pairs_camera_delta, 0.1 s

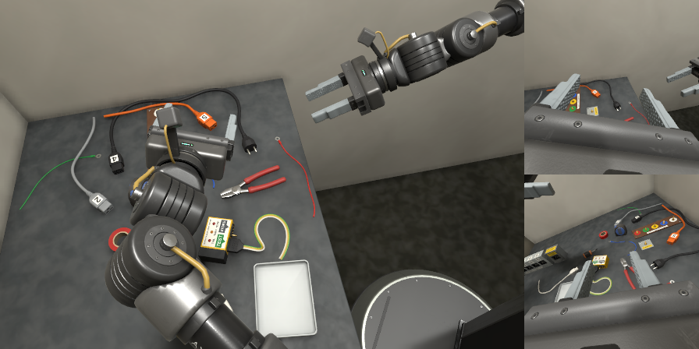R 106 -138 753, -89 36 29, -10 -76 64, 57. L -102 -94 625, 6 -66 75, 98 17 7, 95. Base. Camera 849, -7 -54 -84

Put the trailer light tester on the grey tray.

R: position x=-28 y=+41 z=-18 rotation rx=+2.1 ry=+4.4 rz=+1.8 | L: position x=-5 y=+37 z=+18 rotation rx=-4.8 ry=+2.2 rz=-0.4 grip=-6 | base forward=+0 left=+0 turn_left=+0.0
